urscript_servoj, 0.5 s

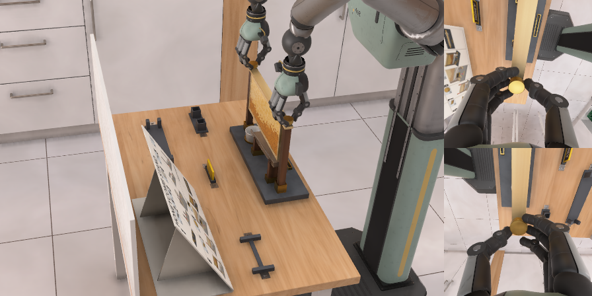R joints 114 51 -117 135 -74 5 165, 385 -231 286, 0 0 -100, 99 11 0, 21, tips 0 -18 145, 23 16 146, 0 20 146, -23 9 143. L joints 128 18 -132 131 -47 11 -163, 384 100 284, 0 0 -100, -100 -5 0, 22, tips 0 19 145, 23 -7 143, 0 -21 146, -23 -14 145. Torso joints 853. Base. Camera 986 1497 1266, -23 -78 -59, -97 26 3
servoj([1.9852, 0.8974, -2.0384, 2.3581, -1.2940, 0.0801, 2.8737]) # right
rq_move(213) # right
set_thumb([0.000, -0.018, 0.145]) # right
set_index([0.023, 0.016, 0.146]) # right
set_middle([0.000, 0.020, 0.146]) # right
set_ring([-0.023, 0.009, 0.143]) # right
servoj([2.2273, 0.3103, -2.2954, 2.2857, -0.8158, 0.1838, -2.8494]) # left
rq_move(211) # left
set_thumb([0.000, 0.019, 0.145]) # left
set_index([0.023, -0.007, 0.143]) # left
set_middle([0.000, -0.021, 0.146]) # left
set_ring([-0.023, -0.014, 0.145]) # left
set_torso([0.853])
set_base([0.000, 0.000, 0.0000])

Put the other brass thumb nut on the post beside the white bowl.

servoj([1.9858, 0.8976, -2.0383, 2.3575, -1.2947, 0.0814, 2.8734]) # right
rq_move(183) # right
set_thumb([0.000, -0.027, 0.145]) # right
set_index([0.023, 0.026, 0.146]) # right
set_middle([0.000, 0.029, 0.147]) # right
set_ring([-0.023, 0.021, 0.145]) # right
servoj([2.2267, 0.3109, -2.2967, 2.2853, -0.8159, 0.1834, -2.8510]) # left
rq_move(180) # left
set_thumb([0.000, 0.028, 0.144]) # left
set_index([0.023, -0.020, 0.145]) # left
set_middle([0.000, -0.030, 0.146]) # left
set_ring([-0.023, -0.024, 0.145]) # left
set_base([0.000, 0.000, 0.0003])
